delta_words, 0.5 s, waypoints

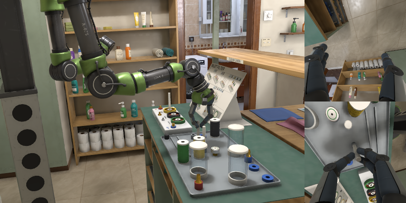R 175 386 1043, -12 99 0, -99 -12 1, 2, tips 0 -9 146, 12 12 147, -12 10 147. L -311 294 1623, 10 98 16, -98 7 21, 126, tips 0 75 145, 12 -74 147, -12 -74 147. Base. Camera 1345, -1 26 97, 100 5 0

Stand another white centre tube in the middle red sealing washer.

R up 16 away 1 close 2t500505498i500497499m500497499 L right 0
